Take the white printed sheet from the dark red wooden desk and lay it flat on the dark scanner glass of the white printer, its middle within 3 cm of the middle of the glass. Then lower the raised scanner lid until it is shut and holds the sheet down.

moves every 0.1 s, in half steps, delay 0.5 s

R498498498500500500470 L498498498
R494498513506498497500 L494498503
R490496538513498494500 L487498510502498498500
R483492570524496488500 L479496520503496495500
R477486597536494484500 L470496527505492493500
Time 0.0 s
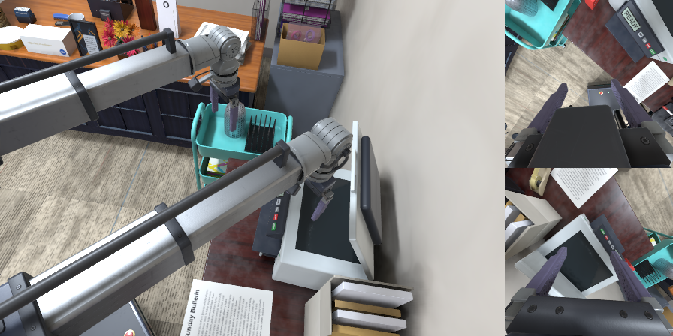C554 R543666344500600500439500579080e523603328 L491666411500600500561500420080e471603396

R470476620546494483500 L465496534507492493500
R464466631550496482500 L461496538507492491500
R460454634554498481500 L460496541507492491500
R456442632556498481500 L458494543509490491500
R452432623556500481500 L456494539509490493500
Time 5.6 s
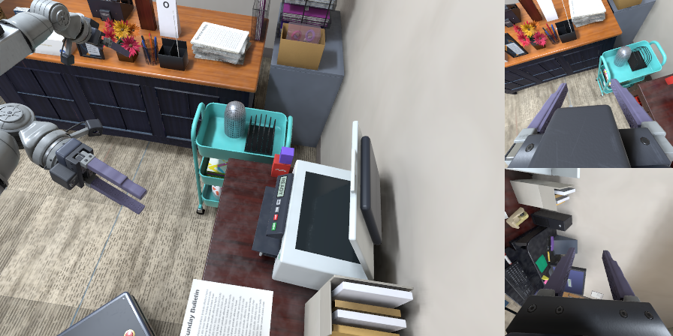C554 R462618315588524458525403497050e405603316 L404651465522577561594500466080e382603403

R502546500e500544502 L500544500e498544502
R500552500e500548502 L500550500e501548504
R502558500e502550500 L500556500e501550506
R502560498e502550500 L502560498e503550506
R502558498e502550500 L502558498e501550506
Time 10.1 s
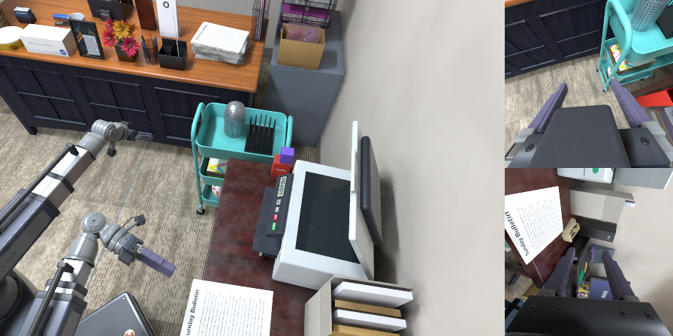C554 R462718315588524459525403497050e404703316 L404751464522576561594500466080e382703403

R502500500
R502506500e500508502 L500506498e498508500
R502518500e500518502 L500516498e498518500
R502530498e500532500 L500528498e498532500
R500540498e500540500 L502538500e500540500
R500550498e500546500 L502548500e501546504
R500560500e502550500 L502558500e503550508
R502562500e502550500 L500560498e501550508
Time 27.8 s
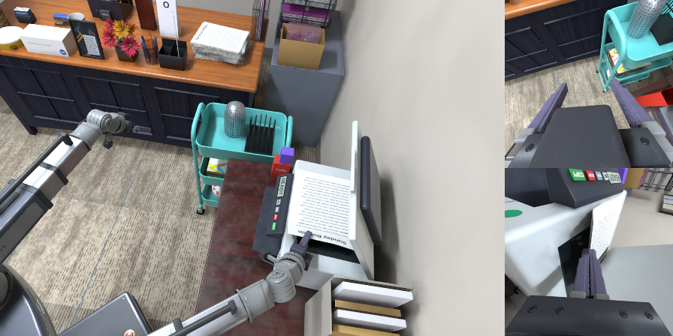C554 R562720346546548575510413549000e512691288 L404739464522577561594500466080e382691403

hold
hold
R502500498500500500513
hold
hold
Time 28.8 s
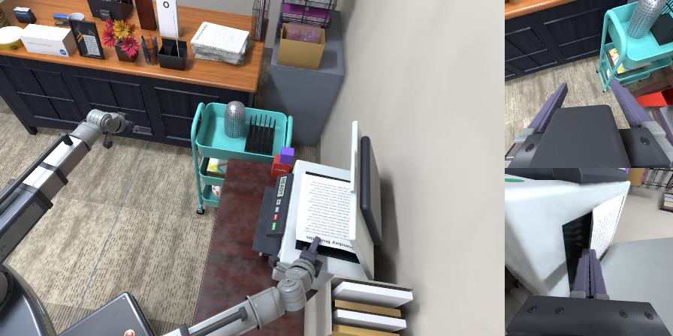C554 R566720343546548575510413549000e515691286 L404739464522577561594500466080e382691403

R484498472
R477498457
R475498455
R477498459
R484498472
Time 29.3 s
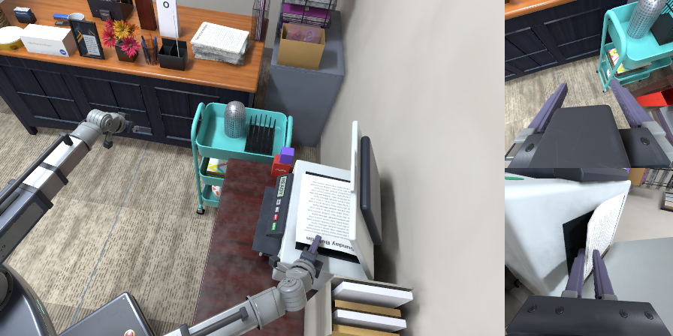C554 R566721343546548575510413549013e514691285 L404739464522577561594500466080e382691403

hold
hold
hold
hold
R500494498 L500492500
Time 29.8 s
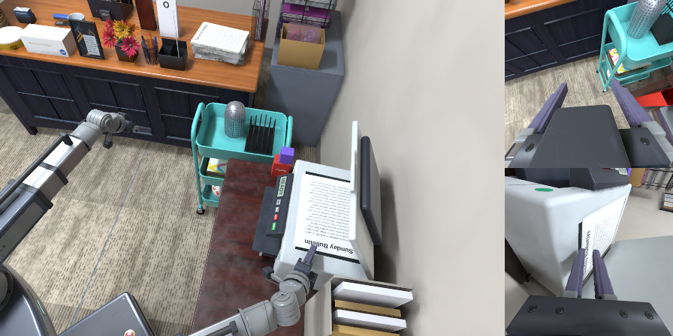C554 R561720334546548575510413549013e509691277 L404739464522577561594500466080e382691403

R500484498e498486500 L500484500e500486500
R500472498e498474500 L500472498e500474500
R500460500e498462500 L500460498e500462500
R500450500e498454500 L500450498e498454498
R500442500e498450498 L500440500e497450496
R500434498e495450497 L500434500e497450492
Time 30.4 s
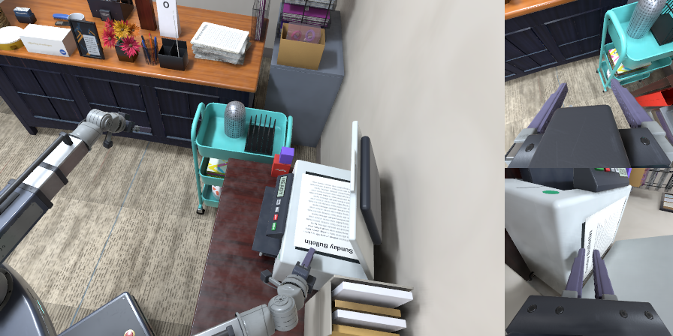C554 R561720333546548575510413549013e509690277 L404738465522577561594500466080e382690403

R500438498e495450497 L500438500e497450494
R500440498e496450499 L500438498e497450496
R500444500e498450500 L500442500e498450498
R500442500e498450500 L500440500e497450496
R500442500e498450500 L500440500e498450498
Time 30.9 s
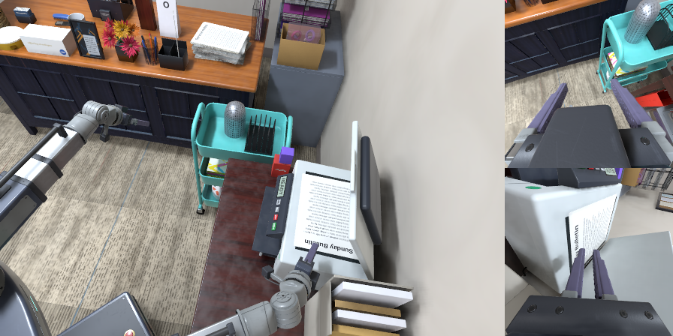C554 R561708333547547575510413548013e509679276 L404726464522576562594500466080e382679403

R498442500e498450500 L500440498e498450498
R498444498e498450500 L500440498e498450498
R500444498e498450500 L500442498e498450500
R500442498e498450500 L500440500e498450498
R500442500e498450500 L500442500e498450500
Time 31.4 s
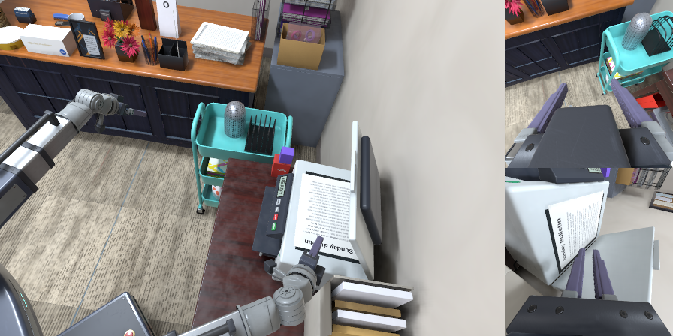C554 R561695333547546575510413548013e508666276 L404714465522575562594500466080e382666402

R500442500e498450500 L500440500e498450498
R500442500e498450500 L500440498e498450498
R500444498e498450500 L500442498e498450498
R500442498e498450500 L500440500e498450498
R500444498e498450500 L500442500e498450500
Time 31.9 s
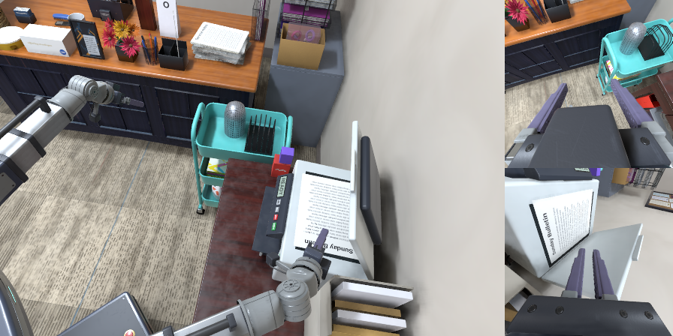C554 R561683333547546575510413548013e508654276 L404701464522575562594500466080e382654402

R500446500e498450500 L500444500e498450500
R500454500e501450504 L500450498e501450504
R500462500e501458504 L500460498e501458506
R500476498e500472502 L500474500e501472504
hold
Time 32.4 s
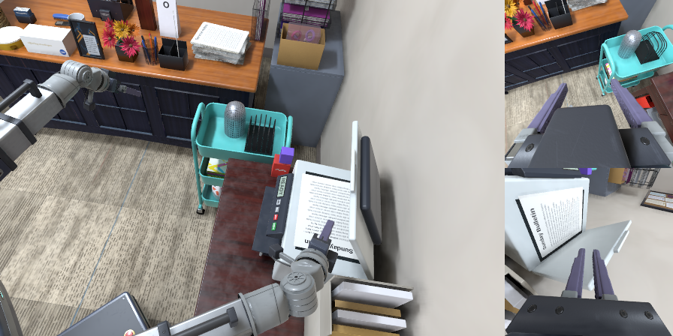C554 R561670333547546575510413548013e508641276 L404689464522575562594500466080e382641402

hold
R500498500
hold
hold
hold
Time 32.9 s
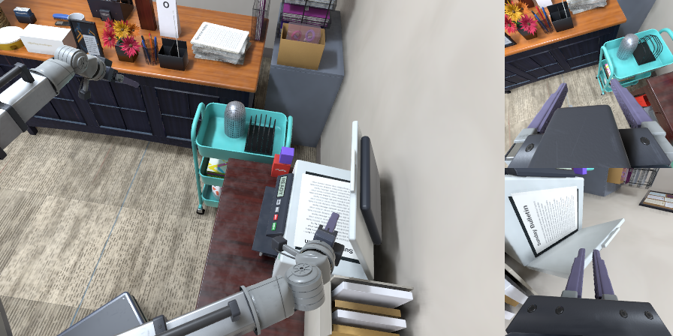C554 R561663333546548575511413549013e509633277 L404681465522577561594500466080e382633403

R510484513505504495487
R522470527510506488500
R537450545518510483500
R547438555523512480500
R554428558527518478500
R556422558527522478500
R557422554529526477500
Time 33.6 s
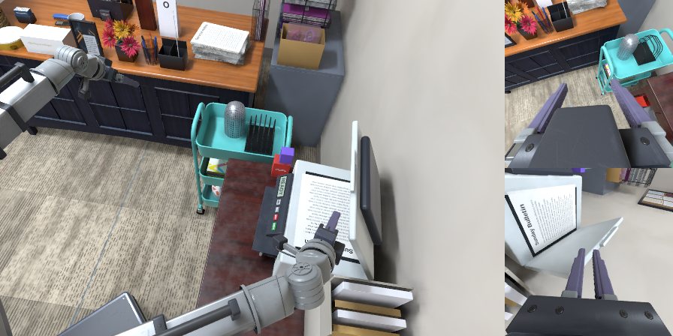C554 R563661335549544575509412546013e509633278 L404681464522577561594500466080e382633403

R556426548527528480500
R555434538526532484500
R547444531524532488500
R536460521517528493500
R524474512514522496500
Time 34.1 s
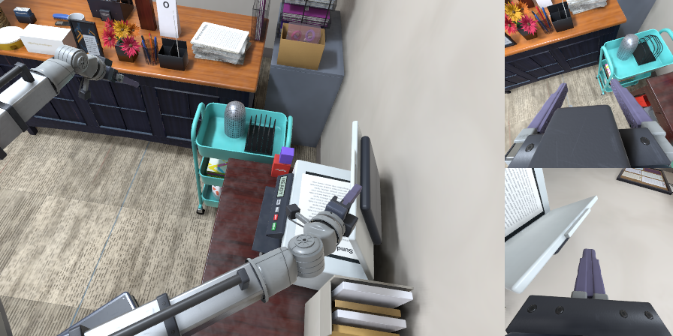C554 R575645349566519573498404527000e512633292 L404681465522577561594500466080e382633403

R517482507510520498500
R517488507508518499500
R518492509508522501500
R522496511509530505500
R522504511511536508500
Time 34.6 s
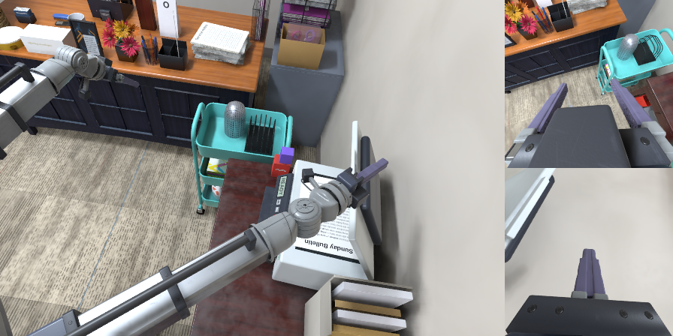C554 R586634356582501557494401511000e514633307 L404681465522577561594500466080e382633403

R518516511508538513500
R509528509507538517500
R499540508503538522500
R490550512500536524500
R482558513496534529500
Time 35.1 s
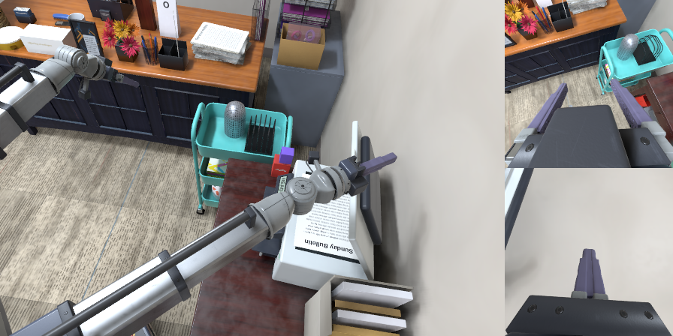C554 R591633359592499538498400504000e513633320 L404681465522577561594500466080e382633403

R487566510495528531500
R506574501496520537500
R529582491498512541500
R539584490501504542500
R529580493501500542500
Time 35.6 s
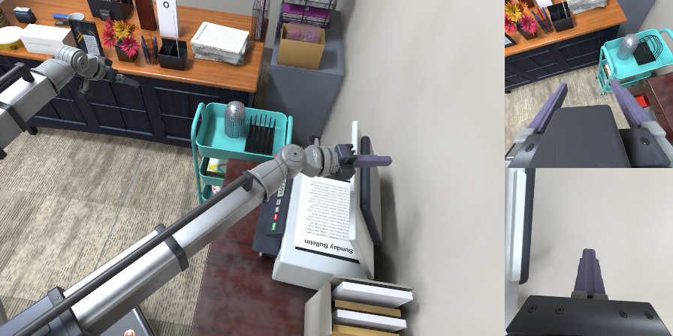C554 R590643362598516509516401501000e511633339 L404681465522577561594500466080e382633403

R502572498500500538500
R474560504501500534500
R457550507500500528500
R451548510500500528500 L500498498
R449546510500500526500
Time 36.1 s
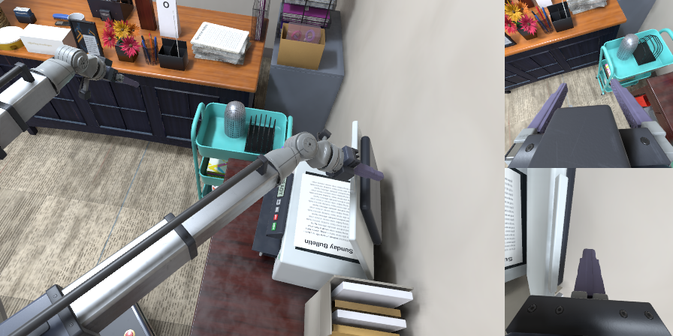C554 R596662361589546499546411500000e522633345 L404681465522577561594500466080e382633403

R443542511500500526500
R441540511500500528500
R445538511500500528500
R455532509500498524500
R468522505501498518500 L500496498
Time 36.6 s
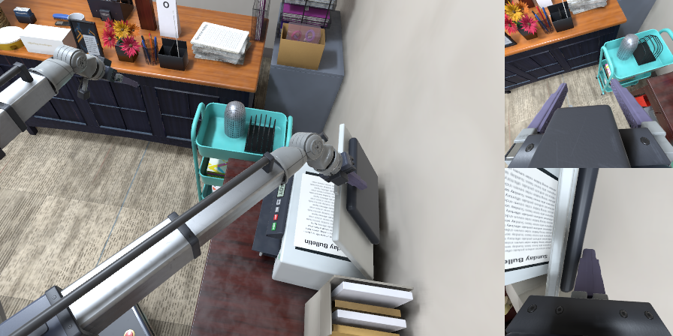C554 R586674363575566499566425500000e521633346 L404681464522576561594500466080e382633403

R484510502500500510500
R494502499
hold
hold
R500500498 L498500498
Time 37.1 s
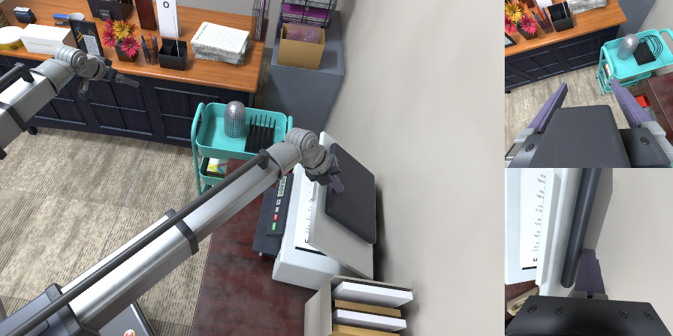C554 R575683366560580500580440501000e519633348 L404681465522576561594500466080e382633403

R500510498e500512498 L498510498e498512500
R500526498e500528498 L498526498e498528500
R502544498e504542497 L502544500e500542502
R502558498e508550499 L502556500e501550506
R502564498e510550498 L502562500e503550508
R502560498e508550499 L500560498e501550506
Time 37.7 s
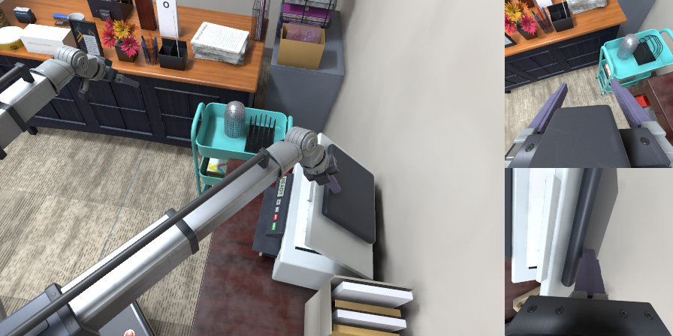C554 R574684366559581499581441500000e519633349 L404682464522577561594500466080e382633403

R502556498e504550499 L500556498e500550502
R502556498e504550499 L500554498e500550500
R502554498e502550500 L500554498e500550500
R502554498e502550500 L500552498e500550500
R502546500e496550499 L500546498e497550496
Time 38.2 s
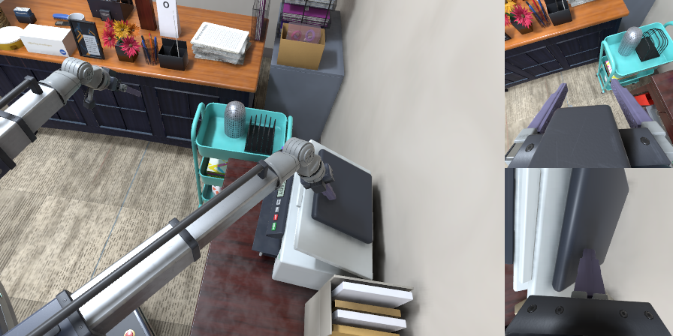C554 R574697366557582499582443500000e520645349 L404694465521578559594500466080e382645404

R502532500e496540499 L502532498e497540494
hold
R502500498
hold
hold
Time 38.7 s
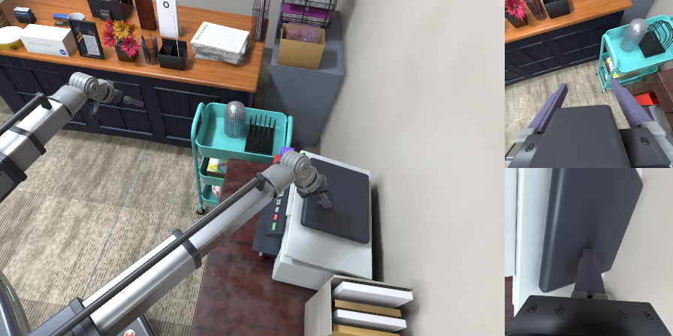C554 R574709366558582499582442500000e520657349 L404706465521577560594500466080e382657404

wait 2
R498500498502498502500
R498502498503498504500
R500504498
R500504498501500504500
R502504498501500504500
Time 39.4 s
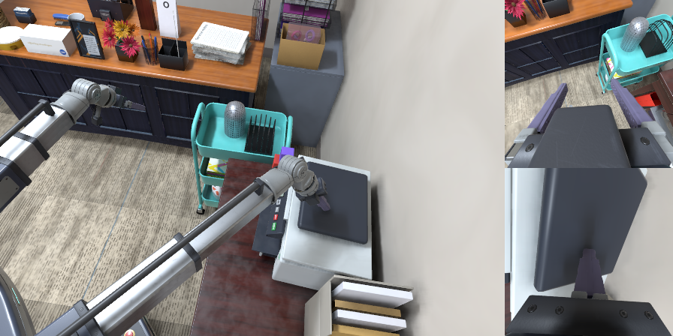C554 R574711366559581499581441500000e520660349 L404708464522577560594500466080e382660403

R502504498501500504500
R502502498501500504500
R500504500501500504500
R500504500499500504500
R500498498500500500500
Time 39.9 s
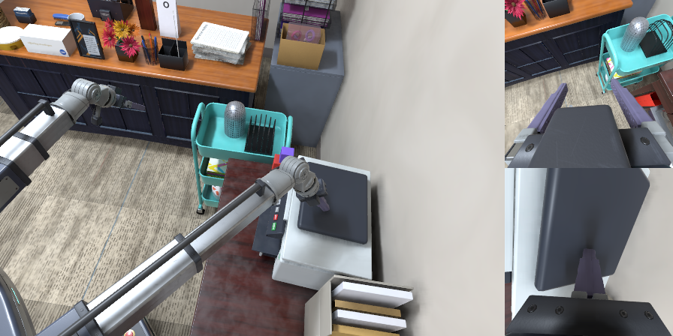C554 R574712366556583501583444500000e521660348 L404708464522577560594500466080e382660403

hold
hold
hold
hold
hold
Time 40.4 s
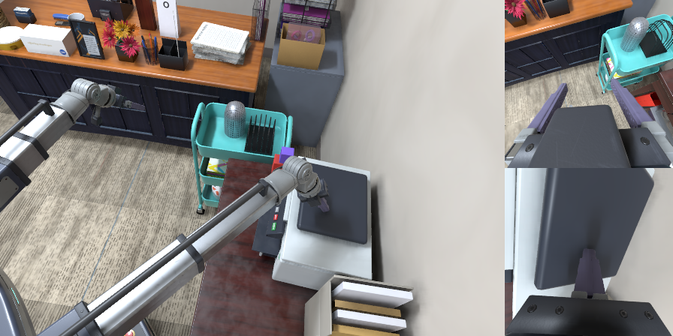C554 R574713366554584501584446500000e522660348 L404708464522577560594500466080e382660403

R494488499499500492500
R488476498499502482500
R474458500500502472500
R463448496499502466520
R443452474499500470500
R429464446501500478540
R419480424500500488540
R418490416501500496540
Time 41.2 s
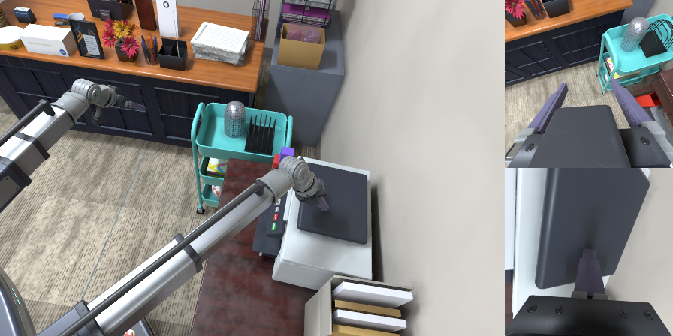C554 R573710366560580500580440500000e515660348 L404708464522577560594500466080e382660403

R422496413500500500540
R419498411500500500540
R419498411500500500540
R422500413500500500540
R429500420500500500532
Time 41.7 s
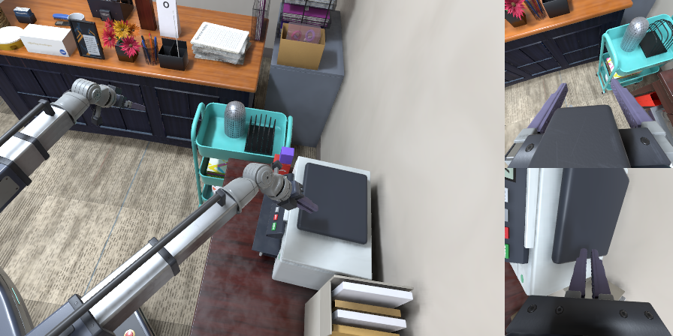C554 R557702356574567500567426500017e492660335 L404708464522577560594500466080e382660403

R439500431
R451500447
R466500463
R483500480
R495500491
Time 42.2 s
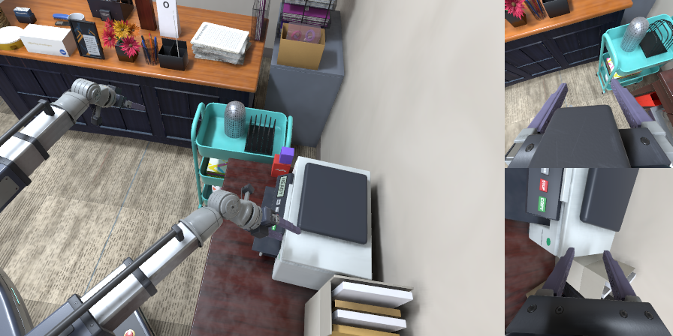C554 R538702335574567501567426500062e473660314 L404708464522577560594500466080e382660403

hold
hold
hold
hold
R500498500500500500500
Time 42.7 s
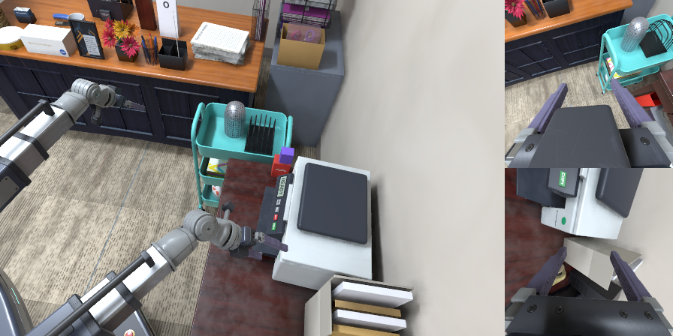C554 R529702325574567501567426500080e465660306 L404708464522577560594500466080e382660403

hold
hold
hold
hold
hold
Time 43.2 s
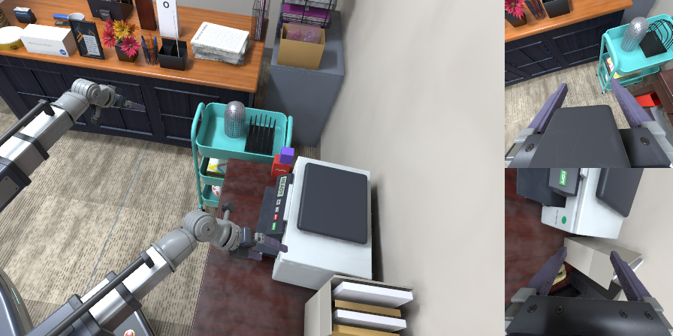C554 R529702325574567500567426500080e466660306 L404708464522577560594500466080e382660403

hold
hold
